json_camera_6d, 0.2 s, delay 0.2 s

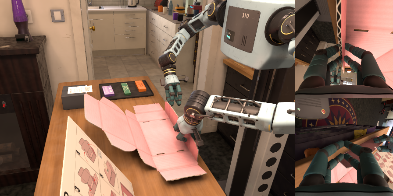R 131 23 1123, 14 96 -24, 18 -26 -95, 0, tips 19 -6 131, 19 7 131, -19 6 131, -19 -7 130. L 143 138 898, -3 53 84, -97 19 -16, 0, tips 18 7 130, 19 -6 130, -19 -7 130, -19 6 130. Base. Camera 570, 1 -89 -45
{"right": {"position": [0.131, 0.023, 1.123], "rotation": [0.972, -0.093, 0.215, 0.184, -0.265, -0.947], "gripper": 0.000, "thumb": [0.019, -0.006, 0.131], "index": [0.019, 0.007, 0.131], "middle": [-0.019, 0.006, 0.131], "ring": [-0.019, -0.007, 0.130]}, "left": {"position": [0.143, 0.138, 0.898], "rotation": [0.245, 0.824, -0.511, -0.969, 0.190, -0.159], "gripper": 0.000, "thumb": [0.018, 0.007, 0.130], "index": [0.019, -0.006, 0.130], "middle": [-0.019, -0.007, 0.130], "ring": [-0.019, 0.006, 0.130]}, "base": [0.000, 0.000, 0.000]}

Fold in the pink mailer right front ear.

{"right": {"position": [0.131, 0.023, 1.123], "rotation": [0.972, -0.092, 0.216, 0.185, -0.265, -0.946], "gripper": 0.000, "thumb": [0.019, -0.003, 0.130], "index": [0.019, 0.001, 0.129], "middle": [-0.019, 0.003, 0.129], "ring": [-0.019, -0.003, 0.129]}, "left": {"position": [0.145, 0.139, 0.899], "rotation": [0.275, 0.817, -0.508, -0.962, 0.235, -0.142], "gripper": 0.000, "thumb": [0.018, -0.015, 0.117], "index": [0.019, 0.029, 0.103], "middle": [-0.019, 0.030, 0.100], "ring": [-0.019, -0.026, 0.106]}, "base": [0.000, 0.000, 0.000]}
